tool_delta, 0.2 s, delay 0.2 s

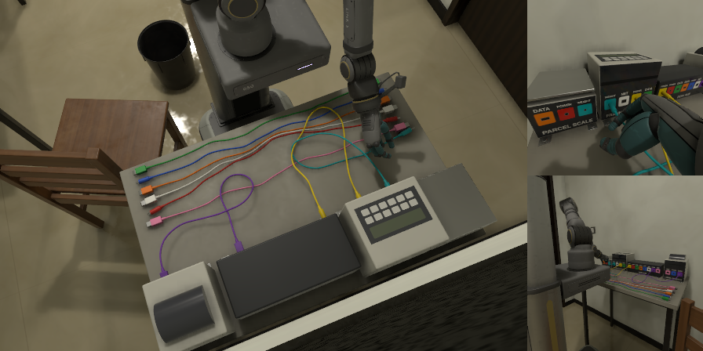R 257 896 392, 62 75 -25, -37 0 -93, 6, tips 12 25 104, 13 53 106, 5 36 61. Base. Camera 974, -5 94 35, 100 5 0

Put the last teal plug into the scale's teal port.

R498474505525500471501t499500500i500500500m500501501 B500500500
